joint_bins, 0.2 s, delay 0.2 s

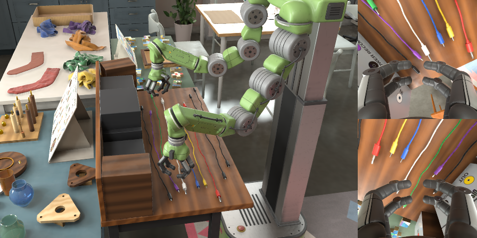R joints 10 2 44 67 120 148 77, 522 -278 84, 0 0 -100, 85 53 0, 21, tips 18 -18 130, 18 18 131, -18 19 130, -18 -19 130. L joints 20 31 -4 89 113 157 59, 539 366 83, 1 0 -100, -83 55 0, 21, tips 18 19 130, 18 -19 130, -18 -18 131, -18 18 130. Torso joints 718. Base. Camera 735 1472 1022, -15 -84 -53, -98 18 1

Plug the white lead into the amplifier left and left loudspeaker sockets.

135 126 126 134 124 133 145 43 128 128 128 128 128 128 128 128 128 128 128 128 129 115 145 126 119 137 146 43 128 128 128 128 128 128 128 128 128 128 128 128 128 128 128 128
